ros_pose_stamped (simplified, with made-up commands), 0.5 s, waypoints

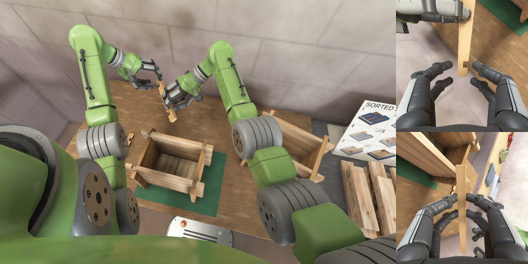R 504 221 294, -43 63 -65, -35 54 76, 8, tips 19 -12 146, 18 12 146, -18 12 146, -18 -12 146. L 587 311 323, 35 -47 -81, -48 65 -59, 36, tips 18 26 147, 18 -26 147, -18 -26 147, -18 25 146. Base. Head 13 60. Camera 102 17 849, 48 11 -87, 22 -97 0
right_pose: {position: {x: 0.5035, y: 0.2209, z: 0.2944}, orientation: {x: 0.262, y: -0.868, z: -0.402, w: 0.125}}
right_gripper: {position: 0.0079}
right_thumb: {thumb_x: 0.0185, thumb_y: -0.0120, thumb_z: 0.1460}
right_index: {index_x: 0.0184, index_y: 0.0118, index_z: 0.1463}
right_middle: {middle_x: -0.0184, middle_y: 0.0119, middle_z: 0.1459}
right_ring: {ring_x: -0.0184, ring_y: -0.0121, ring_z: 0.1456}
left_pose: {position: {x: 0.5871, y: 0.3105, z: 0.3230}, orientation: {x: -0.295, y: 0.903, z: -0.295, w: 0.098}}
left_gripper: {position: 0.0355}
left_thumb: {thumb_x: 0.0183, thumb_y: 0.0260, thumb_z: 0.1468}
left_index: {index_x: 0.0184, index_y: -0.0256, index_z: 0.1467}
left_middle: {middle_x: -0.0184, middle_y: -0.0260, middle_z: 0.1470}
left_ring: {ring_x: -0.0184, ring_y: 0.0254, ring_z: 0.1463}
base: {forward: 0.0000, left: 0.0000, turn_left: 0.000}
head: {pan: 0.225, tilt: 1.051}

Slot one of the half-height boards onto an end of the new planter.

right_pose: {position: {x: 0.3863, y: 0.2626, z: 0.2733}, orientation: {x: 0.115, y: -0.976, z: -0.186, w: 0.025}}
right_gripper: {position: 0.0000}
right_thumb: {thumb_x: 0.0185, thumb_y: 0.0202, thumb_z: 0.1257}
right_index: {index_x: 0.0184, index_y: -0.0331, index_z: 0.1127}
right_middle: {middle_x: -0.0184, middle_y: -0.0310, middle_z: 0.1149}
right_ring: {ring_x: -0.0184, ring_y: 0.0300, ring_z: 0.1155}
left_pose: {position: {x: 0.5130, y: 0.4313, z: 0.3256}, orientation: {x: -0.348, y: 0.871, z: -0.321, w: 0.129}}
left_gripper: {position: 0.0363}
left_thumb: {thumb_x: 0.0183, thumb_y: 0.0259, thumb_z: 0.1468}
left_middle: {middle_x: -0.0184, middle_y: -0.0263, middle_z: 0.1469}
left_ring: {ring_x: -0.0184, ring_y: 0.0259, ring_z: 0.1463}
base: {forward: 0.0001, left: 0.0001, turn_left: 0.000}
